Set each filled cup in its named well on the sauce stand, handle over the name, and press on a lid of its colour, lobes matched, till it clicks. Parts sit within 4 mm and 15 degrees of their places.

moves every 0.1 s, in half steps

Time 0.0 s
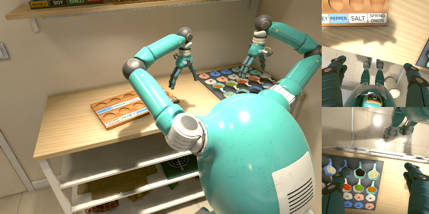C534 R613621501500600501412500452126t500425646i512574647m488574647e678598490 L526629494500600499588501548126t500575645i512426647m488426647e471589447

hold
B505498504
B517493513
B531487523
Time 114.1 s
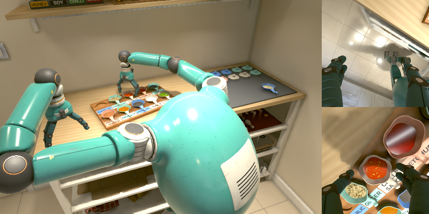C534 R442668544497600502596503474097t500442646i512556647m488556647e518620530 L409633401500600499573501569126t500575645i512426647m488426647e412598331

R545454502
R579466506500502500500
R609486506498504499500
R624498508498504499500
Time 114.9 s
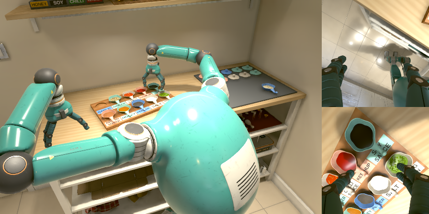C534 R486661547497600502595503469097t500442646i512556647m488557647e562616540 L409633401500600500573500569126t500575645i512426647m488426647e412598330

R629500508
R629498508498504499500
R629500508498506499500
R627500507498506499500
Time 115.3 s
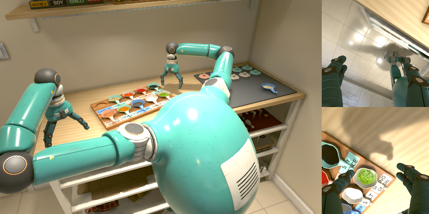C534 R514661549498600502594503465097t500442646i512556647m488557647e589609533 L409633401500600500573500569126t500575645i512426647m488426647e412598330

R629498508499506497500
R629498508499506497500
R627498507500506500500
R627498507500506500500
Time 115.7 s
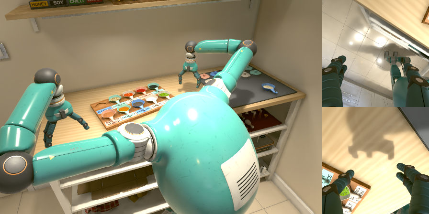C534 R542661550499600501592502461097t500442646i512556647m488557647e610596515 L409633401500600500573500569126t500575645i512426647m488426647e412598330

R626498509500506500500e553454413
R626500509500506500500
R628500510500506500500
R629500508499506497500
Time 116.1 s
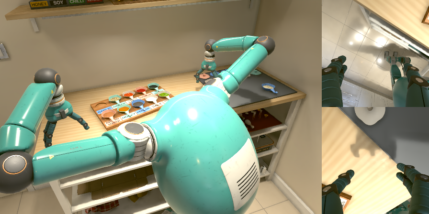C534 R567661552498600501591502458097t500442646i512556647m488557647e620587496 L409633401500600500573501569126t500575645i512426647m488426647e413597330

R626498509501506498500
R628500510500506500500e519496449
R629500508500504500500e518502460
R627500507501504498500e513504468
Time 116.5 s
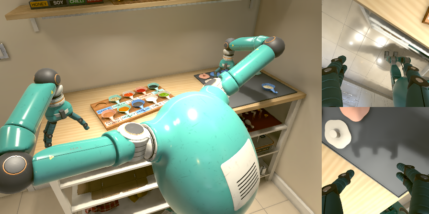C534 R598661554498600500589501454097t500442646i512556647m488557647e624585484 L409633401500600500573500569126t500575645i512426647m488426647e413598330

R629498508501506498500e510506478
R629500508e509510489
R628500510499504497500e508512498
R626500509499504497500e507518508
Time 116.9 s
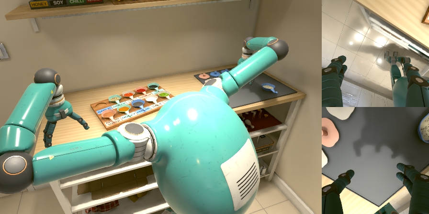C534 R627661556499600500587501450097t500442646i512556647m488557647e626587482 L409633401500600500573500569126t500575645i512426647m488426647e412598330

R627500507501504498500
R626500509501504498500
R621500508501504498500
R608504508
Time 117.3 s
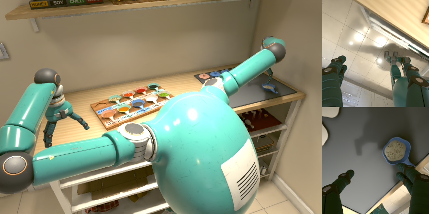C534 R654661557499600499585501448097t500442646i512556647m488557647e627593488 L409633401500600500573500569126t500575645i512426647m488426647e412598330

R588510506501502498500
R562516505
R535520503
R515514502
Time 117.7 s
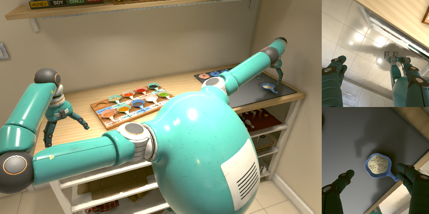C534 R668664558499600500585501447097t500442646i512556647m488557647e626600497 L409633401500600500573500569126t500575645i512426647m488426647e412598330

R506506501
hold
R500500500
hold
hold
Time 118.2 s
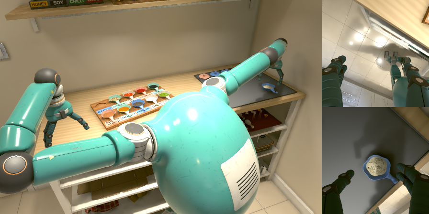C534 R668665558500600500585500447097t500442646i512556647m488557647e626601497 L409633401500600499573501569126t500575645i512426647m488426647e412598331

R500510496501502498500t500503500i500499500m500498500
R500522491t500506500i500496500m500495500
R502528492
R500532496i500496500m500495500
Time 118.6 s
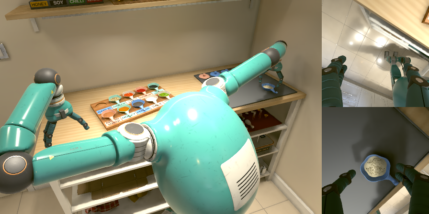C534 R669669557501600500584500446090t500447646i512554647m488553647e627601495 L409633401500600499573501569126t500575645i512426647m488426647e412598331

R498528499i500496500m500495500
R500522500i500496500m500495500
Rt500501500i500496500m500495500
Rt500503500i500496500m500495500
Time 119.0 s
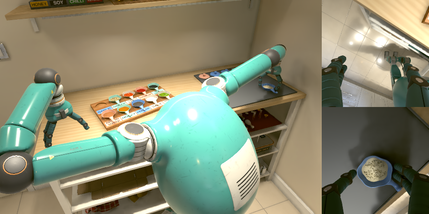C534 R669673557500600500584500446084t500448646i512550647m488548646e627602495 L409633401500600499573501569126t500575645i512426647m488426647e412598331

R500500500i500496500m500495500
Rt500504500i500496500m500495500
Rt500503500i500496500m500495500
Rt500503500i500496500m500495500
Rt500503500i500495500m500495500
Rt500499500i500495500m500500501
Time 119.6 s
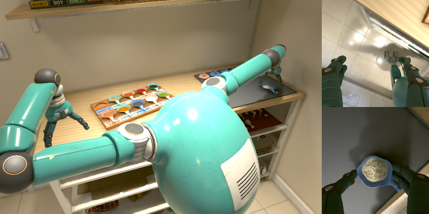C534 R669673557500600500584500446073t500451646i512542647m488541647e627602495 L409633401500600499573501569126t500575645i512426647m488426647e412598331

Ri500495500m500501500
Rt500502500i500499500m500498500
R500496500t500508499i500498499m500495499
R500480500t500510499i500497499m500494499
R497460501t500508500
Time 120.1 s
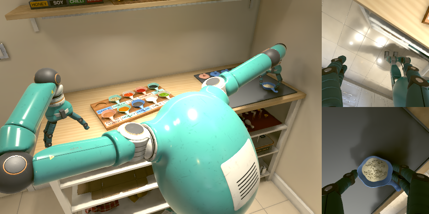C534 R669670557500600500584500446071t500454645i512542646m488541646e627601495 L409633401500600499573501569126t500575645i512426647m488426647e412598331

R480440498t500507500i500494500m500493500
R458434497e501460469
R423454494e506458453
R395482491e504458447
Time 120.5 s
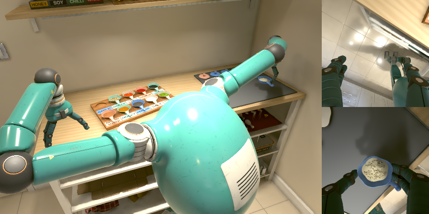C534 R656660556501600500584499446070t500454645i512542647m488540647e627594488 L409633401500600499573501569126t500575645i512426647m488426647e412598331

R377496491498498499500e498460455
R370500491e495468468
R365502491499498502500
R366502489498496503500
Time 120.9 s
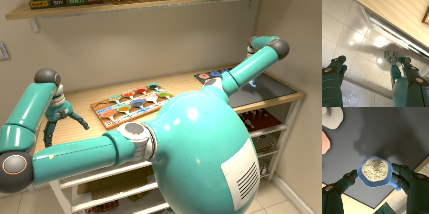C534 R632660554502600500585499447070t500453645i512542647m488540647e626586480 L409633401500600499573501569126t500575645i512426647m488426647e412597330

R368502490
R368502490499498502500
R366502489499498502500
R368500490499498502500e489498528
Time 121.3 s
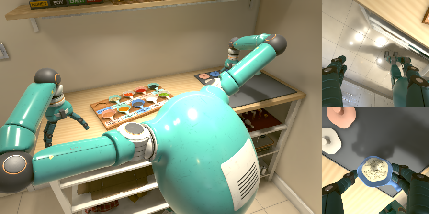C534 R599660551501600500586499449070t500453645i512542647m488540647e623581482 L409633401500600499573501569126t500575645i512426647m488426647e412597330

R368500490499496502500e487506539
R368502490e484510549
R368502490500498500500e479514562
R368500490500498500500e475522573
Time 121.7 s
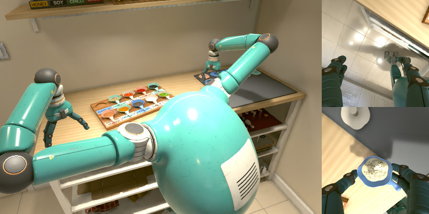C534 R570660549502600501587499451070t500453645i512542647m488540647e619583492 L409633401500600499573501569126t500575645i512426647m488426647e412598331

R371502489497496501500e469532584
R371502489e463546591
R368502490500498500500
R368502490500496500500
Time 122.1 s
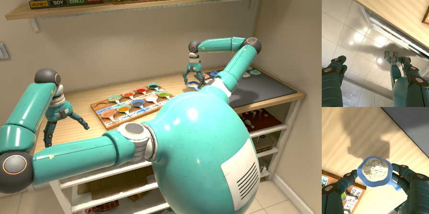C534 R542660547502600500589499454070t500453645i512542647m488540647e611593513 L409633401500600499573501569126t500575645i512426647m488426647e412597330

R370502491
R369500493499498502500
R368500490500496500500e386576581
R368502490500496500500
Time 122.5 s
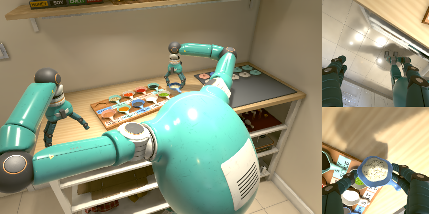C534 R513660545501600500590499456070t500453645i512542647m488540647e590611533 L409633401500600499573501569126t500575645i512426647m488426647e412597330

R368502490500496500500
R368504490
R366502489e365514516
R366500489501498503500e370494503
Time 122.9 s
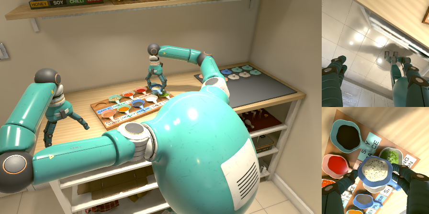C534 R484661543502600500590499457070t500453645i512542647m488540647e560619541 L409633401500600499573501568126t500575645i512426647m488426647e412597330

R368500490501496503500e374494491
R368502490
R370502491502496501500
R374500491
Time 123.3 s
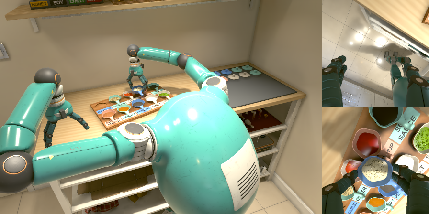C534 R455661541502600500591498459070t500453645i512542647m488540647e531618536 L409633401500600499573501569126t500575645i512426647m488426647e412598331

R389500493
R409500495
R433502497
R455502498501498503500
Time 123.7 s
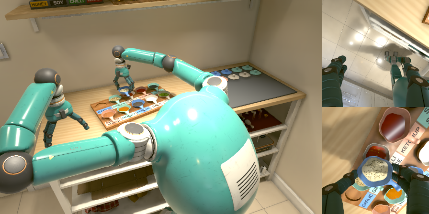C534 R437661539502600501591498459070t500453645i512542647m488540647e510616525 L409633401500600499573501569126t500575645i512426647m488426647e412598331

R478500499
hold
R499500502
hold
hold
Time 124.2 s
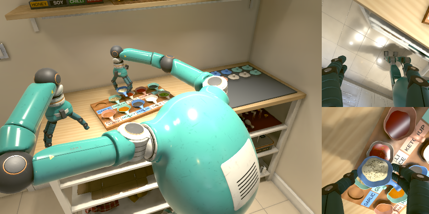C534 R436661539501600501592499460070t500453645i512542647m488540647e507616523 L409633401500600499573501569126t500575645i512426647m488426647e412598330

B502504506
B507512519
B512520533
B514525540
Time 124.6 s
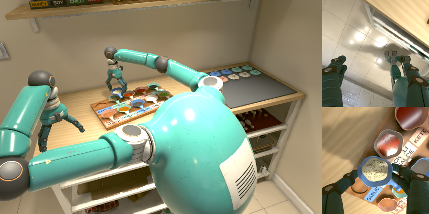C534 R428661535501600501593500463070t500453645i512542647m488540647e496616521 L406632396499600499570501571126t500575645i512426647m488426647e411598323

B514525539
B511519531
B506509516
hold
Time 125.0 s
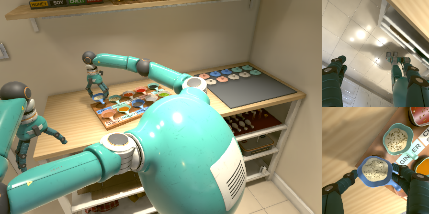C534 R402661520501600501596499474070t500453645i512542647m488540647e476616515 L395633380500600500562500578126t500575645i512426647m488426647e410598310

hold
hold
hold
hold
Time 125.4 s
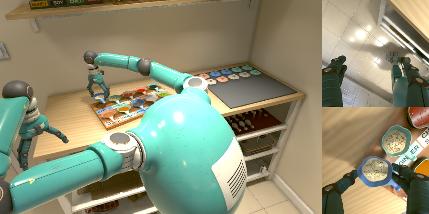C534 R404661521501600501596499473070t500453645i512542647m488540647e477616515 L397633381500600499562501578126t500575645i512426647m488426647e410598311

hold
hold
hold
hold
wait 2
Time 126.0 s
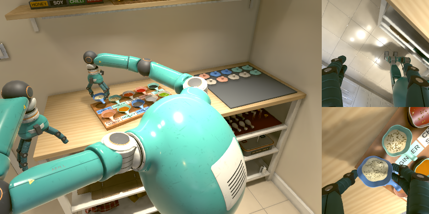C534 R404661521501600501596499473070t500453645i512542647m488540647e477616515 L396633381500600499562501578126t500575645i512426647m488426647e410598311

R501508498
R501516496497498500500
R501522496496498502500
R501524496496498502500
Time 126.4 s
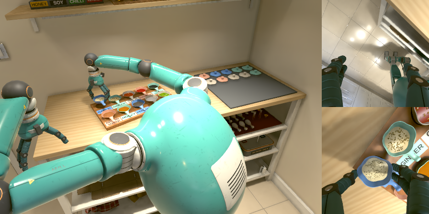C534 R404665520500600499597500474070t500453645i512542647m488540647e478618516 L396633381500600499562501578126t500575645i512426647m488426647e410598311

R500526497497498500500
R500526497497498500500
R500524497
R500520500
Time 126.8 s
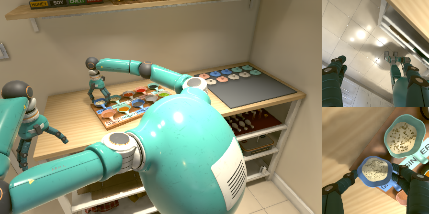C534 R404670519500600497597499475070t500453645i512542647m488540647e478621517 L396633381500600499562501578126t500575645i512426647m488426647e410598311

R500516500
R500510500
R500504500
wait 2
Rt500504500i500497500m500497500
Rt500499500i500500501m500500501
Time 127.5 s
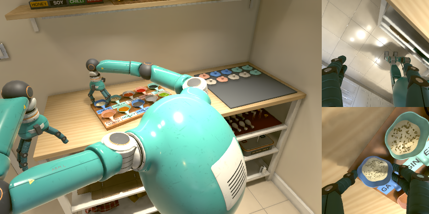C534 R404672519500600497597500476070t500453645i512542647m488540647e479622517 L396633381500600499562501578126t500575645i512426647m488426647e410598311

R500498500t500498500i500502500m500502500
Rt500497500i500503500m500503500
R500498500t500496500i500504499m500504499
R500496500t500493500i500509500m500510500
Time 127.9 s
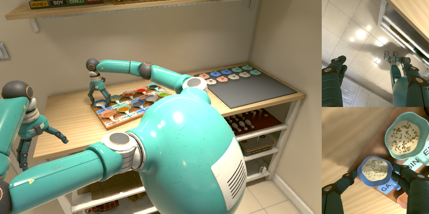C534 R404672519500600497597499476076t500450645i512545647m488543647e478622517 L396633381500600499562501578126t500575645i512426647m488426647e410598311

R500488500t500490500i500513500m500514500
R500480500t500493500
R500472500
R500468500
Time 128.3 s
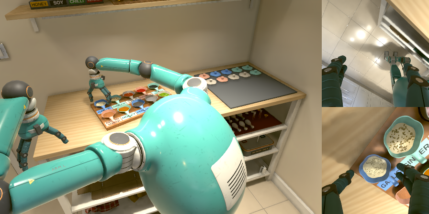C534 R404668519500600498597500475097t500442645i512557647m488556647e478620517 L396633381500600499562501578126t500575645i512426647m488426647e410598311

R500472500
R500478500
R500488500
hold
